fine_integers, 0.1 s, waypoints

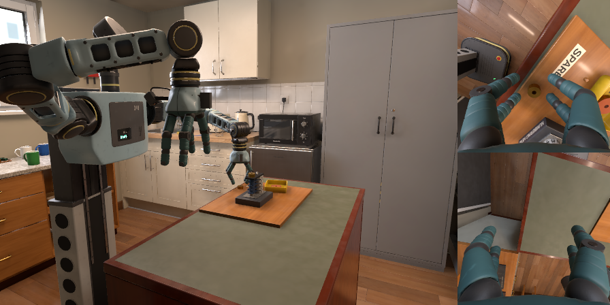R 481 -338 1144, 0 0 -100, 0 100 0, 112, tips 19 -66 131, 19 66 131, -19 66 131, -19 -66 131. L 429 326 905, 0 -1 -100, 93 37 -1, 42, tips 18 29 131, 19 -29 131, -19 -29 131, -19 29 131. Base. Camera 730 -905 1253, -27 95 -18, 96 27 -1
48126,-33766,114443,-2,-31402,-14,11170,1858,-6586,13115,1857,6570,13121,-1857,6570,13121,-1857,-6570,13121,42923,32644,90521,17682,25953,-114,4197,1827,2902,13084,1857,-2915,13093,-1857,-2944,13093,-1857,2919,13095,0,0,0

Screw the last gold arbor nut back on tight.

48077,-33831,114453,-1,-31411,-14,11170,1858,-6583,13116,1857,6567,13122,-1857,6567,13122,-1857,-6567,13122,42929,32622,89965,17742,25909,-86,3663,1827,2402,13084,1857,-2415,13093,-1857,-2444,13093,-1857,2419,13095,20,-22,-2
